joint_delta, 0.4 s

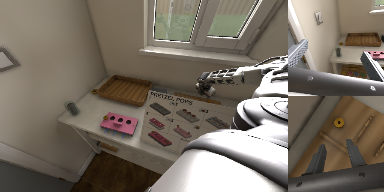R joints 73 90 -109 75 -119 57 103, 270 -726 101, -8 -54 -84, -99 16 0, 42. L joints -5 38 64 113 114 -87 121, 339 423 423, 77 -63 -7, -61 -71 -35, 110. Torso joints 475. Base. Head -36 42. Camera 107 -49 575, 60 -44 -67, -59 -81 0

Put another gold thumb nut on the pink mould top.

R439454472330617379390500 B500500500
